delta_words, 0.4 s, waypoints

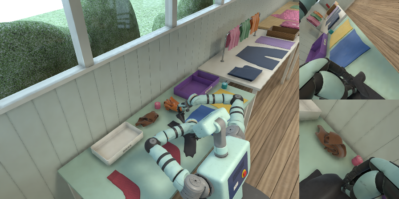R 191 1122 1329, -4 100 4, -72 -6 69, 0, tips 15 39 102, 18 50 105, 4 46 104. L 269 1122 1069, -1 100 -1, -47 -1 -88, 0, tips 14 -40 102, 18 -49 105, 2 -44 104. Base. Camera 1267, -3 59 80, 100 5 0

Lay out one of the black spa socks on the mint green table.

R right 44 down 4 away 22 tipaway 0t504530479i498474486m500488494 L right 44 down 5 away 23 ccw 4t506468477i498529484m502511494
